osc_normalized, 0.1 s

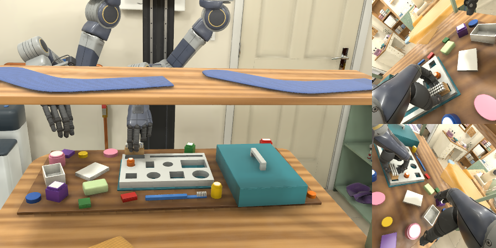R 458 -309 151, 0 0 -100, 82 58 0, 96, tips 15 -12 123, 21 106 124, 4 106 125, -13 107 122, -28 104 102. L 436 -95 71, 0 0 -100, -100 0 0, 19, tips 15 -27 124, 24 -60 125, 7 -61 126, -10 -43 56, -22 -42 51. Base. Camera 1468 -67 541, -93 12 -35, 11 99 4

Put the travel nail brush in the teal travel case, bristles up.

[0.000, 0.000, 0.000, 0.000, 0.000, 0.000, -1.00, 0.000, 0.000, 0.000, 0.000, 0.000, 0.000, 0.000, 0.000, 0.000, 0.000, 0.000, 0.000, 0.000, 0.000, 0.000, 0.003, 0.000, -0.008, 0.001, 0.001, 0.007, 0.92, 0.000, 0.000, 0.000, 0.000, 0.000, 0.000, 0.000, 0.000, 0.000, 0.000, 0.000, 0.000, 0.000, 0.000, 0.000, 0.000, 0.000, 0.000]
